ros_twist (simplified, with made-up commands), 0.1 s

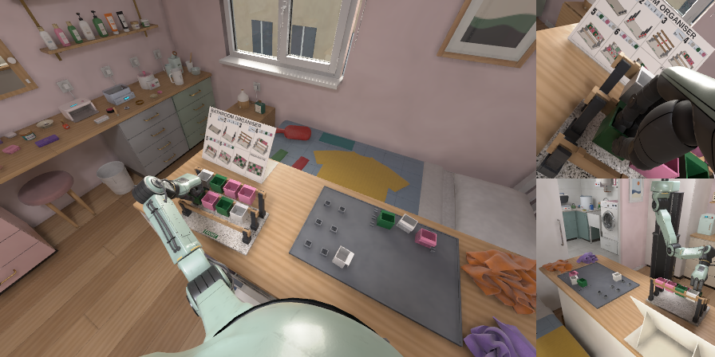R 513 519 145, 12 0 -99, 99 -6 12, 0, tips 20 47 148, 31 64 150, 9 64 149, -14 52 68. Base. Camera 105 29 845, 64 24 -73, 35 -94 0

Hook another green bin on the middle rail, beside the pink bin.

twist: {linear: {x: -0.001, y: 0.001, z: -0.012}, angular: {x: 0.00, y: 0.00, z: 0.00}}
gripper: {position: 0.000}
thumb: {thumb_x: 0.000, thumb_y: 0.000, thumb_z: 0.000}
index: {index_x: 0.000, index_y: 0.000, index_z: 0.000}
middle: {middle_x: 0.000, middle_y: 0.000, middle_z: 0.000}
ring: {ring_x: 0.000, ring_y: 0.000, ring_z: 0.000}
cmd_vel: {linear: {x: 0.000, y: 0.000}, angular: {z: 0.00}}
